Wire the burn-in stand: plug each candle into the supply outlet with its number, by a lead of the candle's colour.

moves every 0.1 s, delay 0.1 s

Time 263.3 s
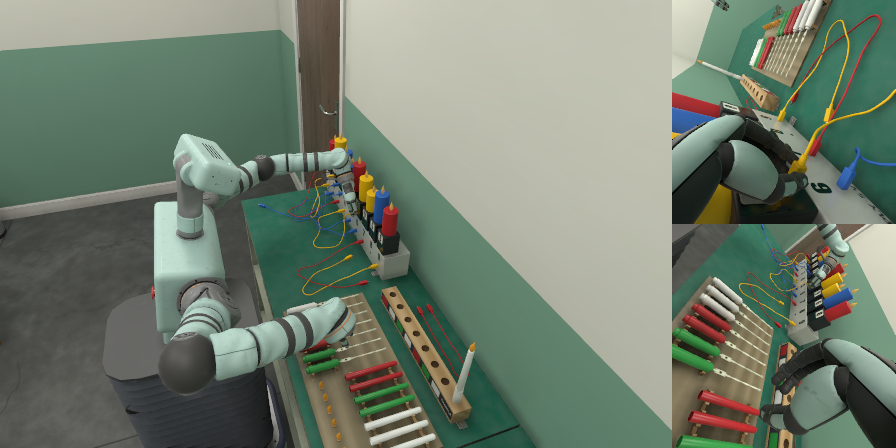C536 R509706415519598498511500599021t513522604i520556605m506556605e443642353 L518732584527596506481500598009t517472604i519449606m504451606e433688590

L492485494t498507499i500493499m500492499
L489482487499499500500t497507500m501493500
L492488475498498501500t497504501i501497500
L497497464498498501500
L502508456498498501500
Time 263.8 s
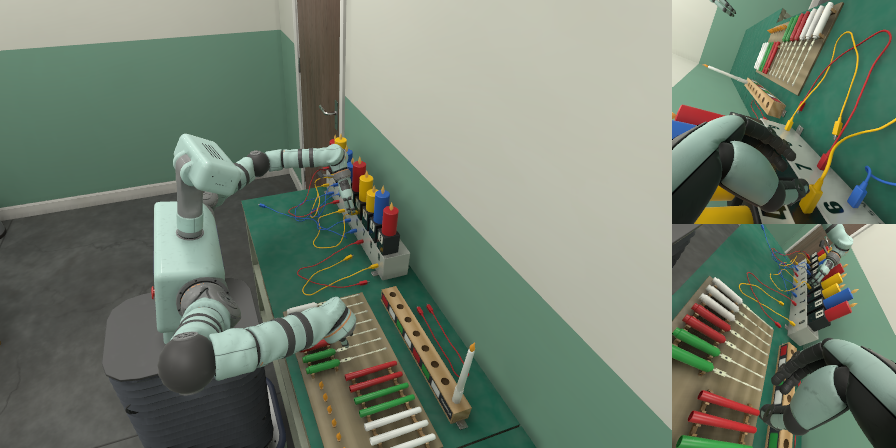C536 R508706415519598497511500599021t513522604i520556605m506556605e443642353 L514726578526596505479501598022t514478604i519443605m505444605e429685593

L505515452497497501500t499500500i500501500
L506517450497497501500
L505517450497497501500e513508492
L505518450497497501500
L505518451497497501500
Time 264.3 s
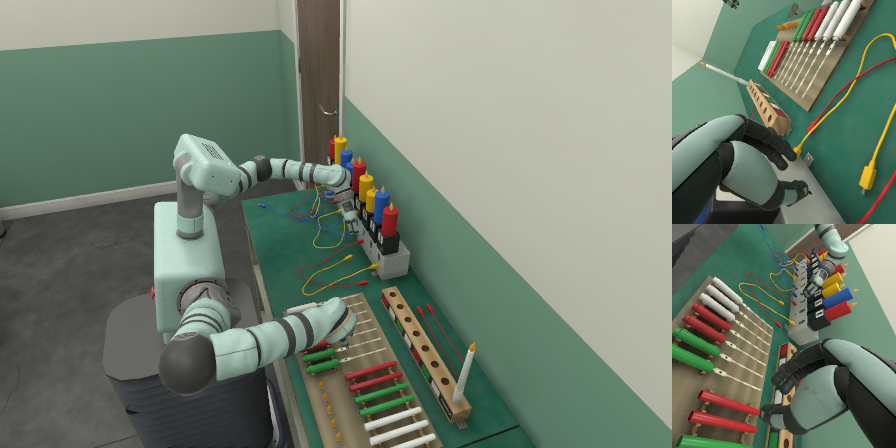C536 R509706415519598497511500599021t513522604i520556605m506556605e443642353 L517734552523597502474504596021t513478604i520444605m505444605e432689591

L505518451497497500500
L505519452497497500500
L505519458497497501500
L505519468
L503516481499499500500e510508489
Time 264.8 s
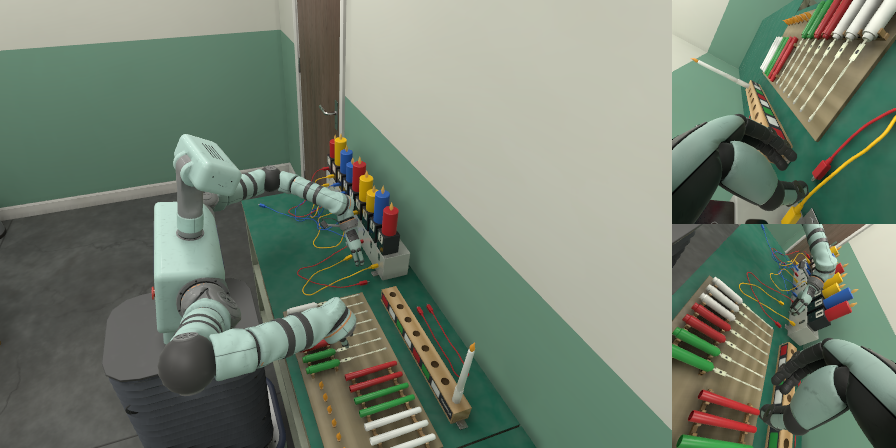C536 R509706415519598497511500599021t513522604i520556605m506556605e443642353 L520745526521598499468508594021t513478604i520444605m505444605e442696583

L502511492
hold
L499500501
hold
hold
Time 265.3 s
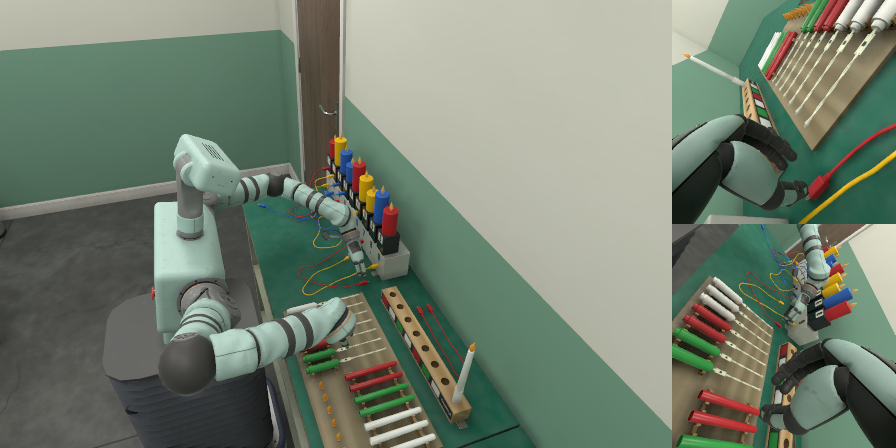C536 R509706415519598498511500599021t513522604i520556605m506556605e443642353 L522751520521598498467509594021t513478604i520444605m505444605e445698580

hold
hold
hold
L499499501
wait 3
L501505500
L502514501500501500500
L503521501500502500500
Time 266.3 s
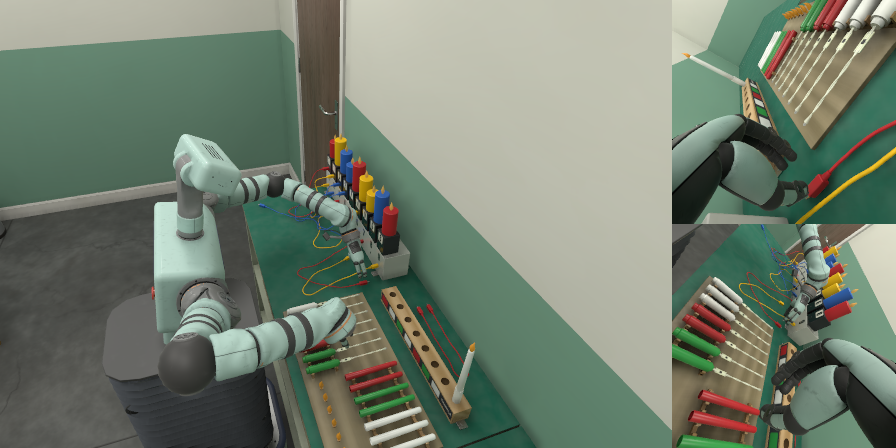C536 R509706415519598498511500599021t513522604i520556605m506556605e443642353 L522752521521598498467509594021t513478604i520444605m505444605e445699579

L504524500500502500500
L503518500
L501510500
L500503500
hold
